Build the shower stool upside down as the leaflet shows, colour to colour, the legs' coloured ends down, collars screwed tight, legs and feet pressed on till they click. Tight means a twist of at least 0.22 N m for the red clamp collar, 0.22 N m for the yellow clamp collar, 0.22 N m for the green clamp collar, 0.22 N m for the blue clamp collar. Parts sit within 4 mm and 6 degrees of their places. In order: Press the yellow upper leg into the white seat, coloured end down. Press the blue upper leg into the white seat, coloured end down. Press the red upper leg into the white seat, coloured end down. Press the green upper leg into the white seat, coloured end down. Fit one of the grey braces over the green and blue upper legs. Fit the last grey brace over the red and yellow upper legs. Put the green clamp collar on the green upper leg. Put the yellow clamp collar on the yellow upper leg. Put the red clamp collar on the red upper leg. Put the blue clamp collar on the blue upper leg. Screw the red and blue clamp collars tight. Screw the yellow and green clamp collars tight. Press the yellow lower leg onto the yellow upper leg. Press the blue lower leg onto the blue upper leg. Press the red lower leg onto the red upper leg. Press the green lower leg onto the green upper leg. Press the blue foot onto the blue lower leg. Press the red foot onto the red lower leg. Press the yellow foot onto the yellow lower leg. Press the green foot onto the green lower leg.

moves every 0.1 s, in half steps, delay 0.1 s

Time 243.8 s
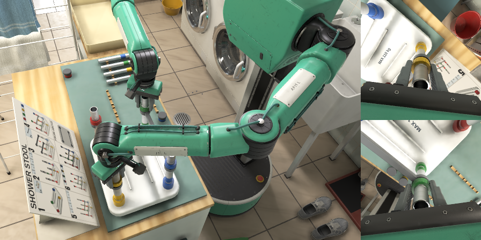C551 R487720438500600501406499535037e461655526 L469722363500600499430500429037e562655365

R503500503500616500500 L502498501500614500500
R505500504500616500494 L502498501500614500500
R505500504500616500500e501508498 L502498501500616500500e491498509
R506500502500616500500 L502498501500616500500
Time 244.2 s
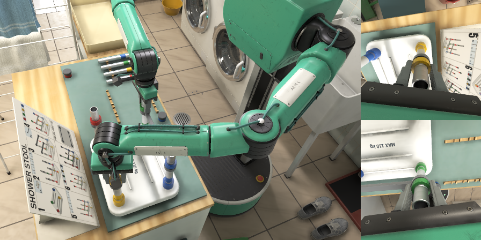C551 R487720438499600501462499593037e461658526 L469722363500600499400500502036e563655365

R506500502500616500500 L501498503500614500500
R506500502500614500500 L501498503500614500500e489502509
R506500500498614499500 L501498503500614500500
R506500500498616499500 L501498503500616500500
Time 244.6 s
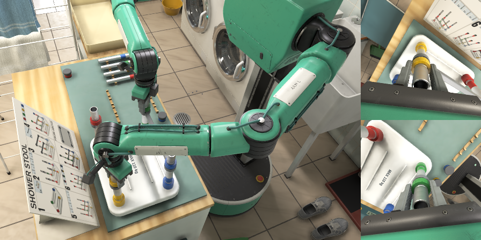C551 R487720438499600501542499591037e461660527 L469722363500600499434501575036e563654365

R504500499498616499500 L501498503500616500500e487500508
R504500499498614499500 L501498503500616500500
R504500499498614499500 L501498503500614500500
R503500499500616500500 L501498503501614498500e488500511
